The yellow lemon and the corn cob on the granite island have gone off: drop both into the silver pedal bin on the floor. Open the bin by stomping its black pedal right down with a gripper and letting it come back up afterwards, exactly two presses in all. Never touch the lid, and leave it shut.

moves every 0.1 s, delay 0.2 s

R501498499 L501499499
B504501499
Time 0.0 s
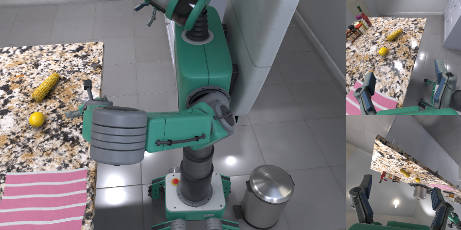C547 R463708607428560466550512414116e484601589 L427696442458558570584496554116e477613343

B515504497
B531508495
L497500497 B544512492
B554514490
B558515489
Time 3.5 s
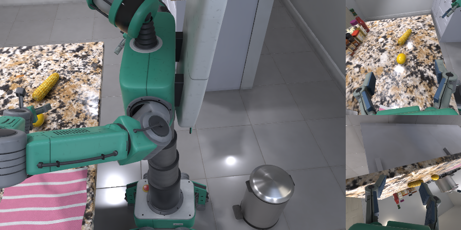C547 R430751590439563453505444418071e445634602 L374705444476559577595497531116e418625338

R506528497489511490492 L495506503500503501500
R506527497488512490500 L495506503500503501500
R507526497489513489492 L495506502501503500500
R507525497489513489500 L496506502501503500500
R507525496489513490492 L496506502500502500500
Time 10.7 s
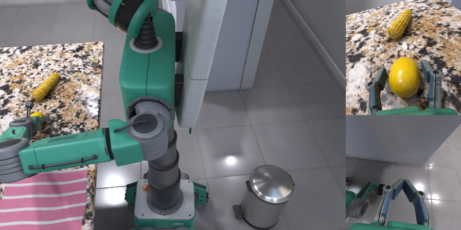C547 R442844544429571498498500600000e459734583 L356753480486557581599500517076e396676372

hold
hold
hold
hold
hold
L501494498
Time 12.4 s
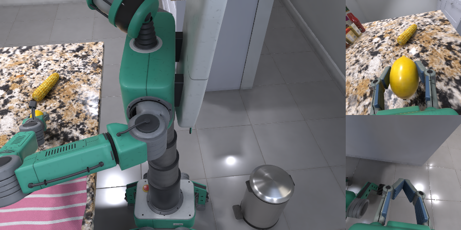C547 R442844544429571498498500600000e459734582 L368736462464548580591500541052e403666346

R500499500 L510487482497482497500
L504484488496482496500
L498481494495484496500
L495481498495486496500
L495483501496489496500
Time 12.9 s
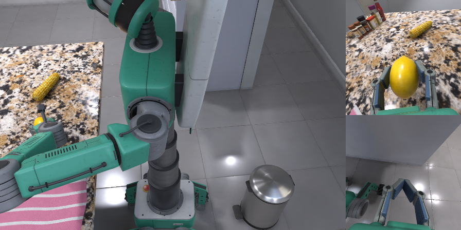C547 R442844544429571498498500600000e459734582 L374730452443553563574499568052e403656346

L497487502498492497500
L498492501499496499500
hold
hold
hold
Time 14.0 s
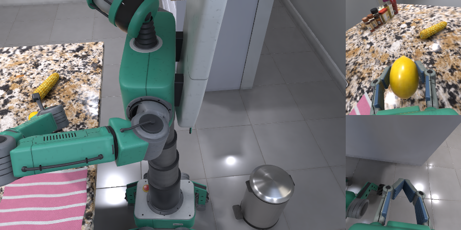C547 R443844544429571500500500600000e461734583 L371724454438558552565500576052e400648354

B501499470
B501498465
B502498459
B502498454
B502498449
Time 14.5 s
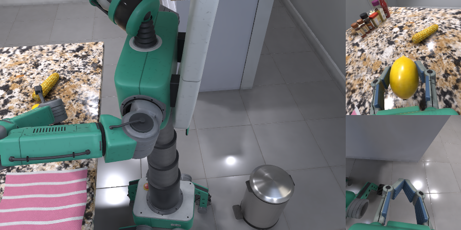C547 R453844550430571508511500599000e475734587 L371724469445558559573500569052e388648366

B502498445
B502498440
B502497436
B502497432
B502497429
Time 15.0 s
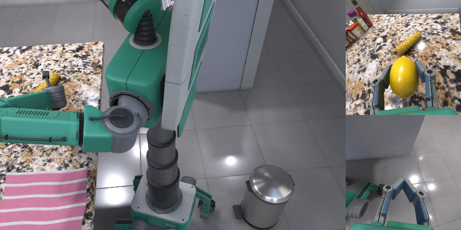C547 R470844557432571520529500596000e501734588 L375724491456559568584500554052e371648390

B502497425
B502497422
B503497419
B503496416
B503496415
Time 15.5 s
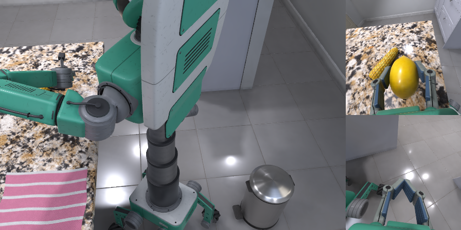C547 R496845560440571537553500585000e535734583 L387724523476559577595500530052e357648426

B502496413
B503497411
B503497410
B503496409
B503496409
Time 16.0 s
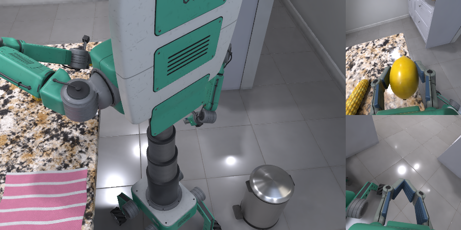C547 R527845556455571554577500564000e571734565 L412724554501559581600500499052e353648472

B503496410
B503496410
B503496411
B503497411
B502497413
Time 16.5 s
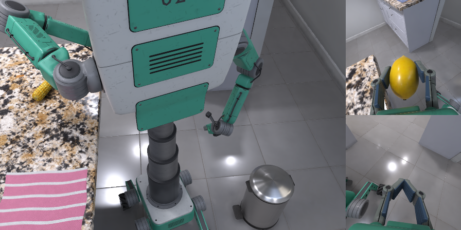C547 R558845540477571566594500533000e600734536 L450724578529559576593500464052e364648518

B502496414
B503496417
B503497419
B502497422
B502497425
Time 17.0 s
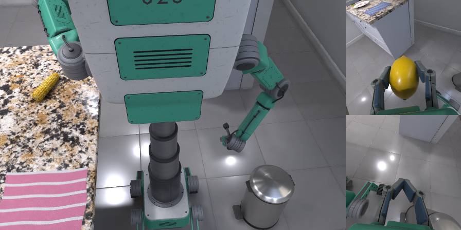C547 R577844520496571570600500506000e618734501 L483724587549559565580500440052e387648556

B503497429
B503497433
B502497436
B502498440
L498498498 B502498445
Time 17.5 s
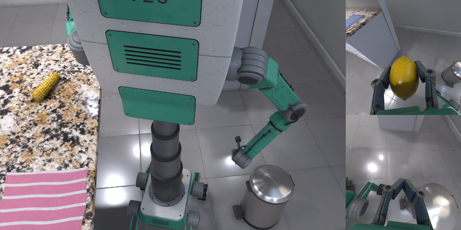C547 R590845497514571569598500480000e624734469 L516724586564559550562500421052e415648580

B502498450
B501498455
B501498460
B501499465
B501499470
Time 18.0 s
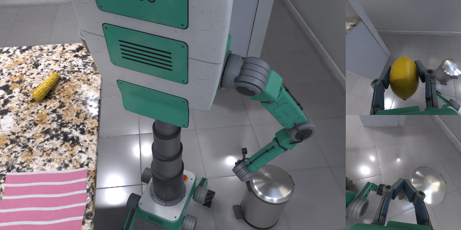C547 R595845480526571565593500462000e624734447 L539724580572559537546500411052e436648593

B501499476
B501499481
B500500487
B500500493
B501500496
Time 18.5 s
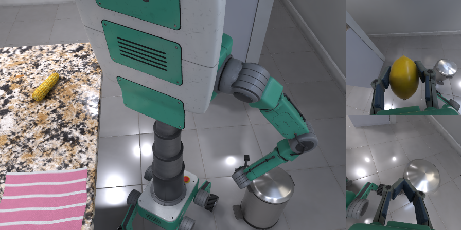C547 R596845470533571563589500453000e622734437 L550724576575559530537500407052e447648598

B503503494
B507506487
B511510478
B516514469
B520518462
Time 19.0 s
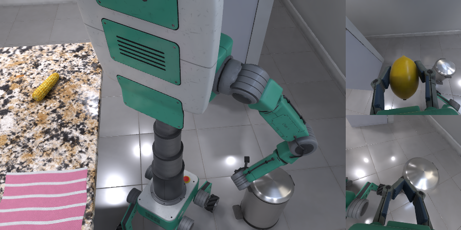C547 R596845469535571562587500451000e620734435 L553724576576558528535500406052e452648603

B524521455
B527523448
B531526441
B534528436
B537530430
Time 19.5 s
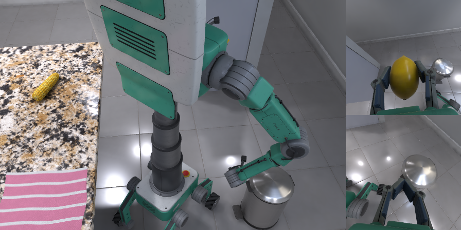C547 R592844469544571555578500438000e610734431 L566724582580558516520500402052e472648625

B540532425
B542533422
B544535418
B546536415
B547537413
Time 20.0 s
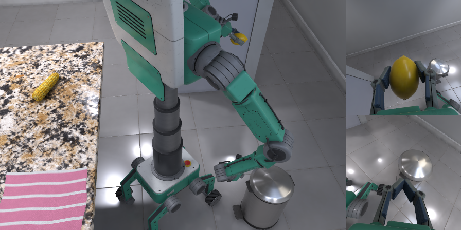C547 R587844470557571542559500420000e593734428 L591724585581558494493500400052e513648651

B547537413
B547537413
B547537413
B546537414
B545536416
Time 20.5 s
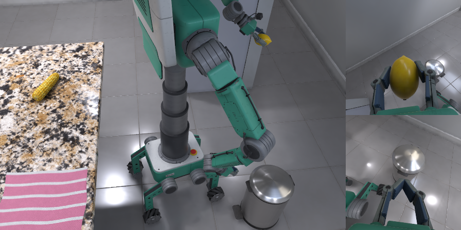C547 R580844472567571522532500405000e574734431 L620724581575558470463500407052e567648668

B544535418
B542533422
B539531427
B536529432
B533527437
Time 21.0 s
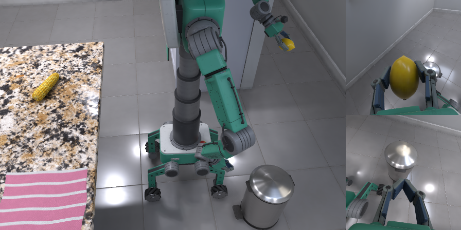C547 R575844477571571500500500400000e558734438 L647724567562558447435500424052e619648667

B530525443
B527523449
B523520457
B518516464
B514512472
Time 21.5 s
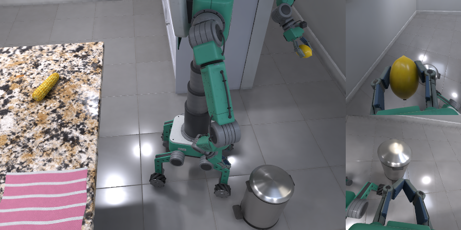C547 R573844480569571486480500402000e548734446 L662724555550559436422500438052e653648659

B510509480
B506506488
hold
hold
hold
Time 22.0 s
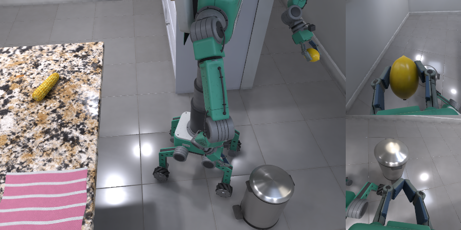C547 R572844482568571482474500403000e545734449 L665724550546559433418500443052e664648654

hold
hold
hold
hold
hold
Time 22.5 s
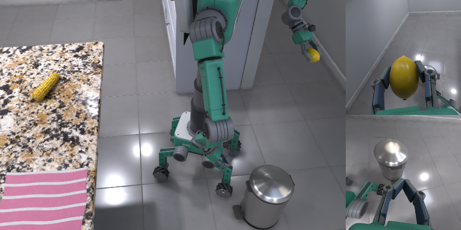C547 R572845481568571482474500403000e545734449 L665724550546559433418500443052e664648654

R500500501 L499500502
R500504501e501505500 L499504502e500506500
R499508501e500510499 L500508502e500510500
R499511501e500513499 L500511501e500513500
R500513500e500515499 L499513501e500515499
R500517501e501518500 L499517501e500518499
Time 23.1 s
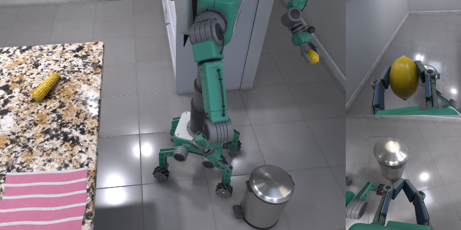C547 R572849481568571482474500403000e545737449 L665728550546559433418500443052e664652655

R499520501e501521501 L499520502e500522499
R499523501e501523502 L499522501e501524499
R499524501e500524503 L499524501e501526499
R500523501e500523502 L499523501e501524499
R500520500e500521500 L499519502e500521500
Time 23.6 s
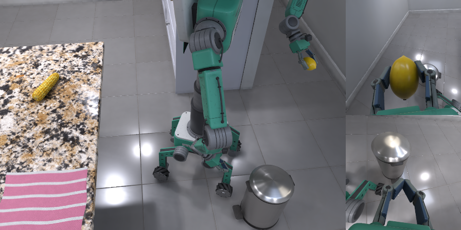C547 R572861482568571482474500403000e545749450 L665741550546559433418500443052e664664654

R500520500e501521500 L499520502e500521500
R499518500e501520499 L499518501e500520500
R499519500e500520499 L499519501e500520499
R499520500e500521500 L499519501e500521499
R500519501e500521500 L499519501e500521500
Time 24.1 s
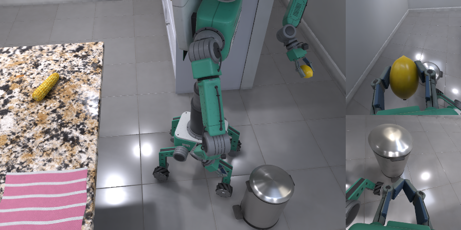C547 R572872481568571482474500403000e545759450 L665752550546559433418500443052e664675654

R500517501e501520499 L500517501e500520500
R500519500e501521500 L500519501e500521500
R499520500e500521500 L499520501e500521500
R500520501e500521500 L499520501e500521500
R500519501e500520499 L499518502e500520500
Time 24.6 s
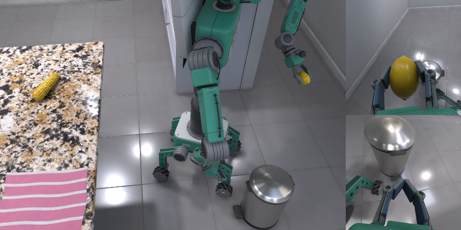C547 R572882481568571482474500403000e545770450 L665762550546559433418500443052e664686654

R500519501e501521499 L499518502e500520500
R499520500e501522500 L499520501e500522500
R499520500e501522500 L500521501e500523499
R500520500e500521500 L500520501e500522499
R500519501e500521500 L499519501e500521500
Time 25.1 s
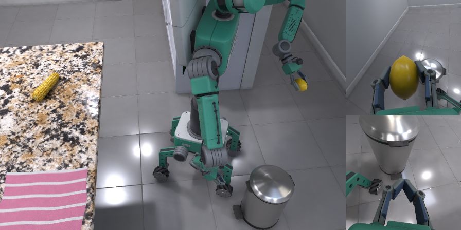C547 R572893481568571482474500403000e545782450 L665773550546559433418500443052e664697654

R500519501e500521500 L499519501e500521500
R499519501e500521499 L499519501e500520500
R500521500e500522500 L499520502e500522500
R499520500e501522500 L499520501e500522500
R500521500e501522501 L500521501e500523499
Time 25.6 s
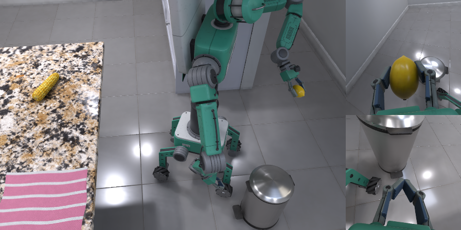C547 R572904481568571482474500403000e545793450 L665784550546559433418500443052e664708654

R500520501e500521500 L500520501e500521499
R500520501e500522500 L499520501e500521499
R499520501e500522500 L499520501e500522500
R500519500e501521499 L499519501e500521500
R500521500e501522500 L499521501e500522500
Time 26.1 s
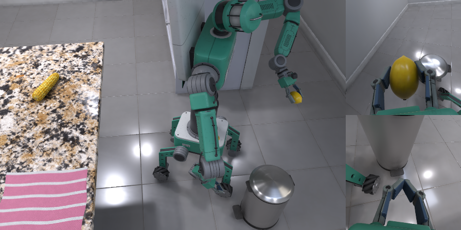C547 R572915482568571482474500403000e545804450 L665795550546559433418500443052e664719654

R500521500e500522500 L499520501e500522500
R499520500e500522500 L500520501e500522500
R500519500e500521499 L500519501e500521500
R500521500e501522500 L499521501e500523500
R500521501e500522500 L499520501e500522500
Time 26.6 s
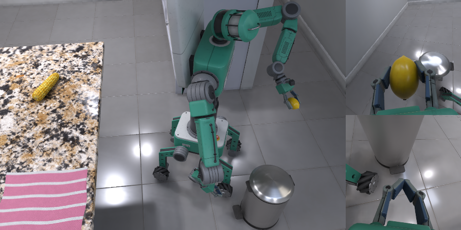C547 R572927481568571482474500403000e545815450 L665806550546559433418500443052e664730654

R500520501e500522500 L499520501e500522500
R500520500e500521500 L500520501e500521500
R499520500e501521500 L499520501e500522500
R499518500e501520499 L500518501e500520500
R500515501e500518497 L499515501e499517500
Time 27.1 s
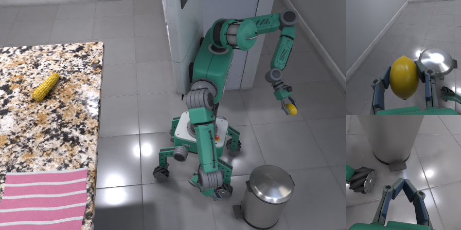C547 R572939482568571482474500403000e545827450 L665819550546559433418500443052e664742654

R500511500e500515496 L500511501e499513500
R500508500e500511497 L499508501e499510500
R500505500e501507499 L499505501
hold
hold
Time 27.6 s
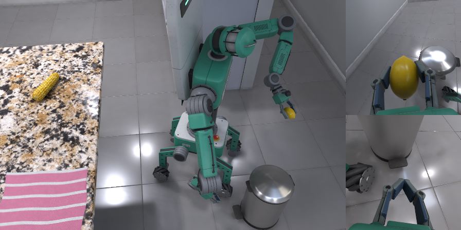C547 R572944481568571482474500403000e545834448 L665824550546559433418500443052e664748654

hold
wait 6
R500500500 L500500501
R500505500e500506501 L500504501e500506500
R500509501e500510500 L500508501e500510500
R499507501e500510499 L499508501
